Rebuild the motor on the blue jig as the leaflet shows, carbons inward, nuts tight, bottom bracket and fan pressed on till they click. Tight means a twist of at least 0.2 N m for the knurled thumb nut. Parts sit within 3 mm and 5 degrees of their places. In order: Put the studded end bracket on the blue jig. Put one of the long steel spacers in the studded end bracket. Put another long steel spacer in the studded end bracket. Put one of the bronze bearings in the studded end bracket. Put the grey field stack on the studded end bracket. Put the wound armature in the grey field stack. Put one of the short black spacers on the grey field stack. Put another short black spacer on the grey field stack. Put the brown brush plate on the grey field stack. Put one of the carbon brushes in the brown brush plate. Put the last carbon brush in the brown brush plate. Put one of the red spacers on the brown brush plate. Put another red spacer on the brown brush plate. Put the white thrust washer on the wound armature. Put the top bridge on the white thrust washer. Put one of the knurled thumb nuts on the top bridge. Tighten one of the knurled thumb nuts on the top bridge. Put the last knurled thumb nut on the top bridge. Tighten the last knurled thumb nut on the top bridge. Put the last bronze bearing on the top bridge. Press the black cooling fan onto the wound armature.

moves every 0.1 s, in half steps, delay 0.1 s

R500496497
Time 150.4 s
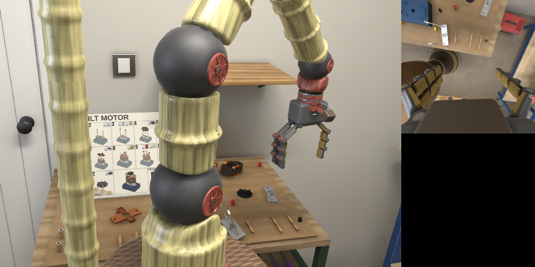C523 R581615488500600500591500541132e526485423

B500498500
B498493500
R500498497 B496485500
B495478500
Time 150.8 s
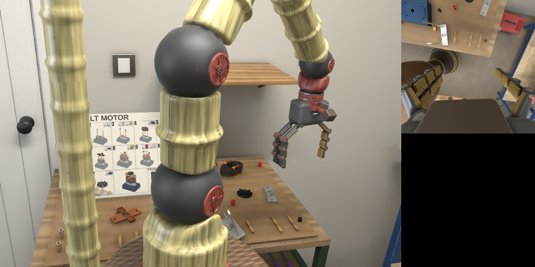C523 R582615488500600500591500541132e527485423

B494471500
B492465500
B491460500
B490456500
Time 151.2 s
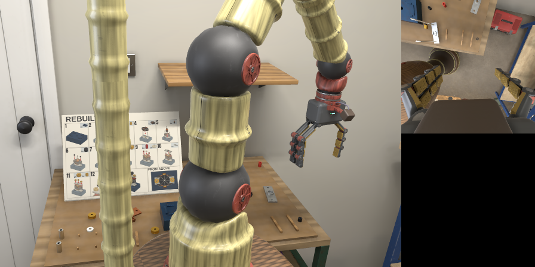C523 R596615491500600500591500541132e539485426

B490453500
B489451500
B489450500
B489450500
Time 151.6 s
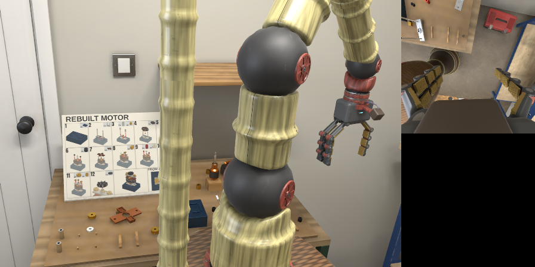C523 R620615496500600500591500541132e565485431

B489451500
B489454500
B490458500
B492463500
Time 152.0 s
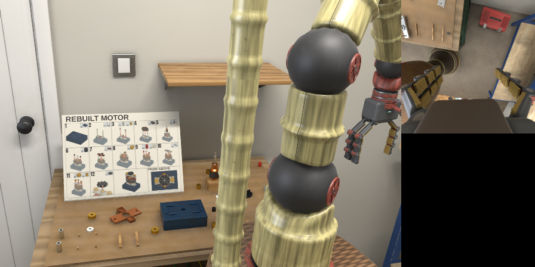C523 R638615500500600500591500541132e580485434

B493468500
B494474500
B496481500
B498488500
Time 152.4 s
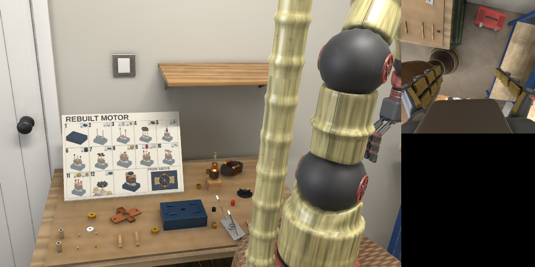C523 R650615503500600500591500541132e594484437

hold
hold
hold
hold
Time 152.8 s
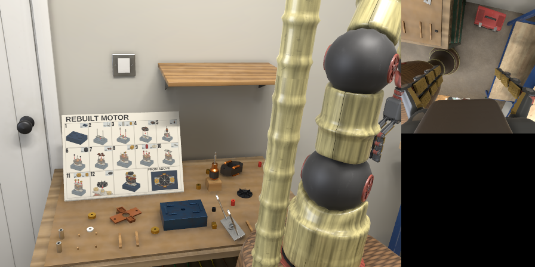C523 R652615503500600500591500541132e597484438

hold
R491486506500500500460
R473468512500502500460
R452446524498502499460
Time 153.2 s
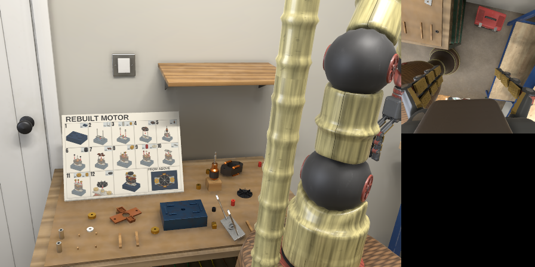C523 R650612505500600500591500541132e596484437

R436430532498502499500
R426418539498504499500
R419414542497504500460
R416412542499504502460
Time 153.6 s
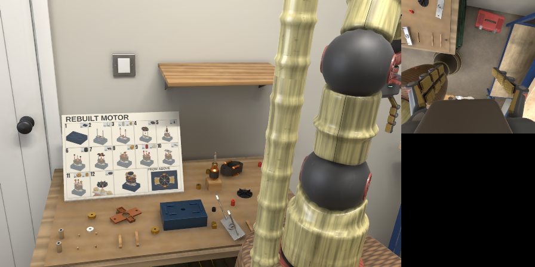C523 R637598512502600498592499539117e589481434

R413414540499504502460
R409416539499504502460
R405418537497504500460
R402422534497504500460
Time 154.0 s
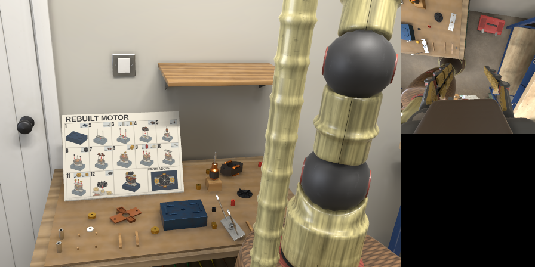C523 R618581522502600497593499536081e583478431

R397424531499504502468
R395428527498504503500
R393430523496504502500
R390434520497504500500
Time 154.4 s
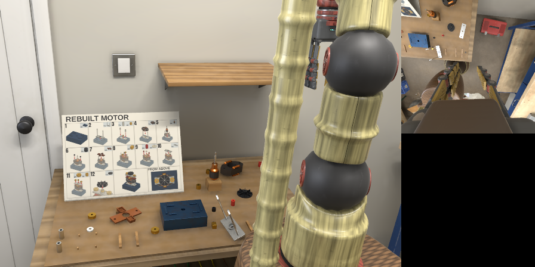C523 R594563530503600494595499533044e577477432

R387438518499506502500
R384442511499506502500
R382446507497504500500
R380450503496504502500
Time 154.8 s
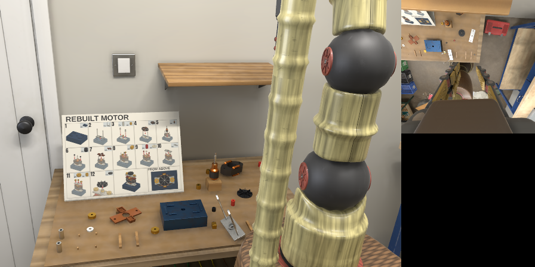C523 R569551534504600493596499529044e573476434

R377454501496506502500
R378462494
R377464488499504502500
R376468482499506502500
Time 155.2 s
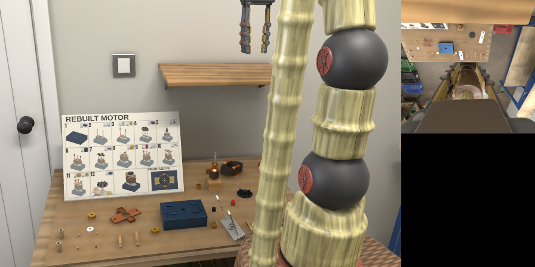C523 R543543534504599491597499526044e567477438

R377474478496506502500
R376480472496504502500
R377484471496504502500
R385486470496504502500
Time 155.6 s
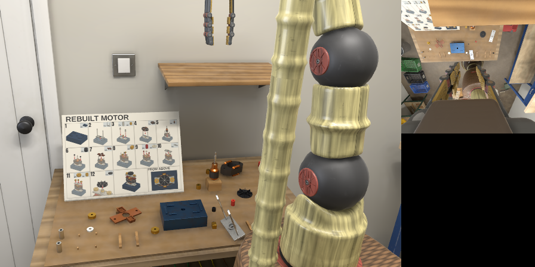C523 R515538529504599488597499522044e558479443

R398488469496504502500
R424492475498504503500
R453494483
R482496491
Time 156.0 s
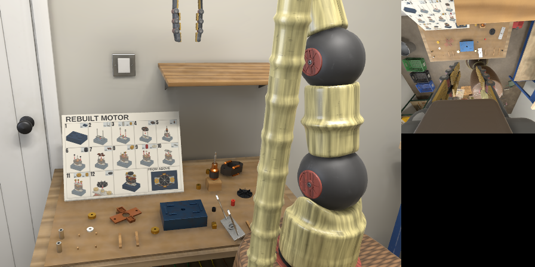C523 R498537525503599487598499520044e552481445

hold
hold
R503498500500500500500
hold
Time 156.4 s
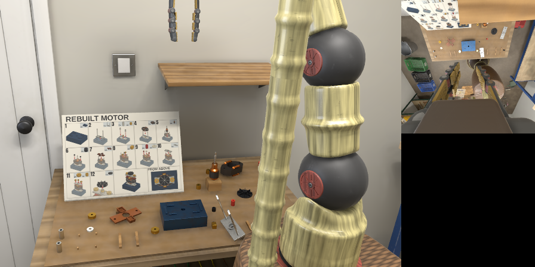C523 R497537524503599487598500520044e551481446

R501500498
R504504498e494512511
R506514499e494522511
R506524499e494532511
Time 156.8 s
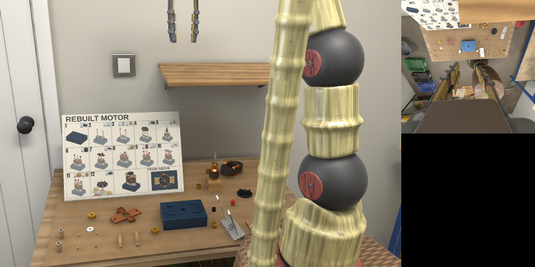C523 R497538524503599487598500520044e551482446

R504530498e493540510
R504538498e494544508
R504544498e494544508
R504546498e494544508
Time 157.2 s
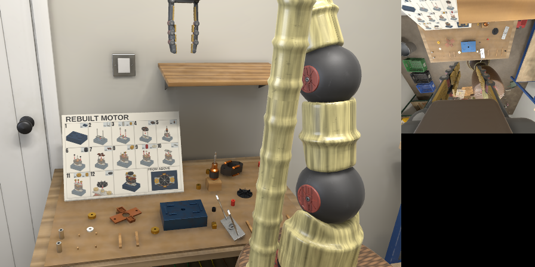C523 R497548524503599487598500520044e551491446

R504540498e494544508
R504536498e493544510
R504536498e493544510
R504538498e493544510
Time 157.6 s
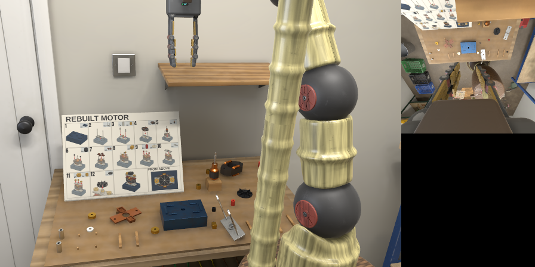C523 R497557524503599487598500520044e551499445

R503536500e493544510
R503534500e493544510
R504538498e494544508
R504538498e494544508
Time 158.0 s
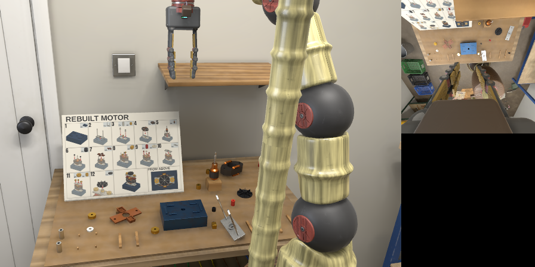C523 R497564524503599487598500520044e551506446

R504536498e493544510
R503534500e493544510
R503534500e493544510
R504534498e494544508
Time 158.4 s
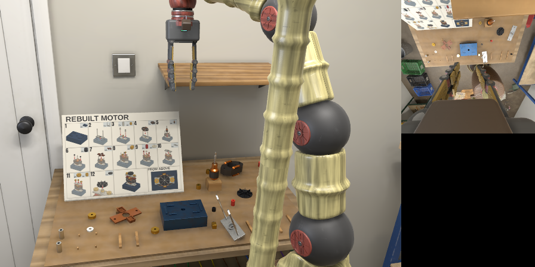C523 R497574524503599487598500520044e551517446

R504538498e494544508
R504536498e494544508
R504538498e494544508
R503538500e494544508
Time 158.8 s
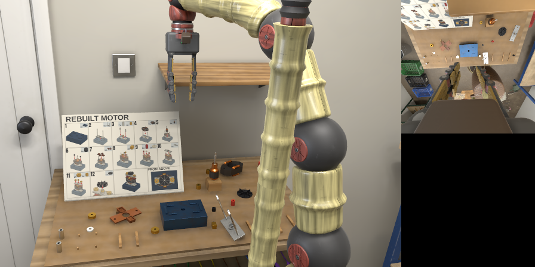C523 R497583524503599487598500520044e551525445

R503536500e493544510
R503534500e494544508
R504536498e494544508
R504536498e494544508
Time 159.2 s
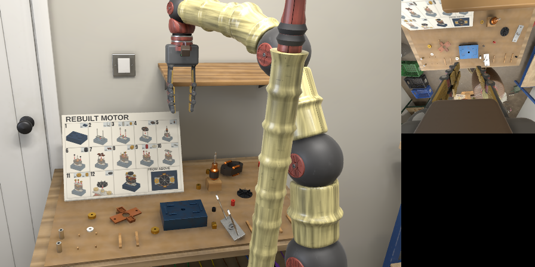C523 R497591524503599487598500520044e551534446

R504536498e494544508
R504536498e494544508
R503536500e494544508
R503534500e494544508
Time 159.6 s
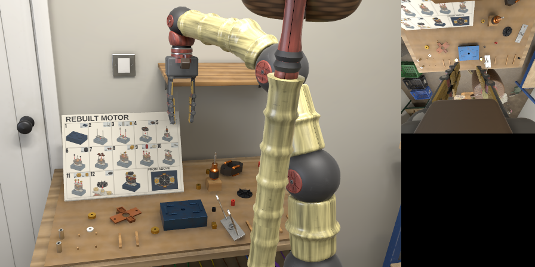C523 R497600524503599487598500520044e551543446

R503528500e494544508
R504520498e494538508
R504512498e494524508
hold
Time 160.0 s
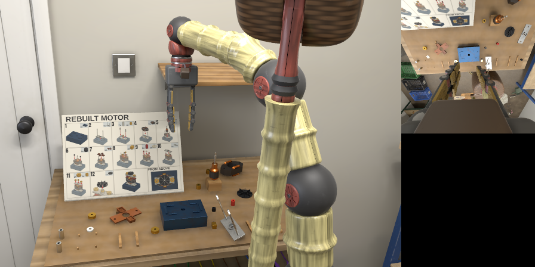C523 R497605524503599487598500520044e551549446

hold
hold
hold
hold
R516508492
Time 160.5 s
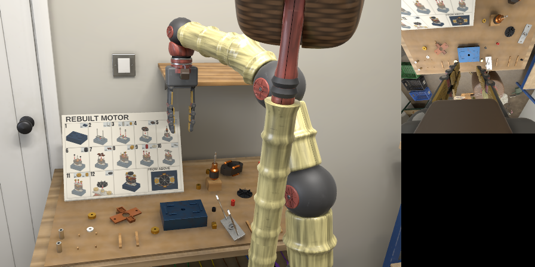C523 R497605524503599487598500520044e551550446

R532522484500500500489
R554538471504496501500
R570554460510490500500
R568566449516484492500
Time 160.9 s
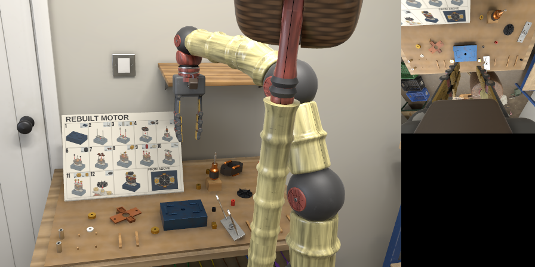C523 R505612520503599489598500522044e556547440

R557572443519482482500
R546582435523482470500
R541588428523484462500
R544584431519490464500
